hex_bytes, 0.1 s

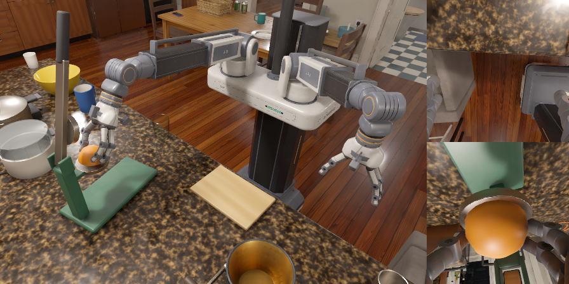R -334 554 643, -35 78 -52, 77 -9 -64, 61, tips 0 -41 145, 12 39 146, -12 34 147. L 382 576 561, 0 100 0, -74 0 67, 126, tips 0 75 145, 12 -74 147, -12 -74 147. Camera 750, 2 62 79, 100 -2 0

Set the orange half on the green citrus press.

80E7F7815800800800A41800800800800800800800800800800800800800800800000800800800800800800800800800
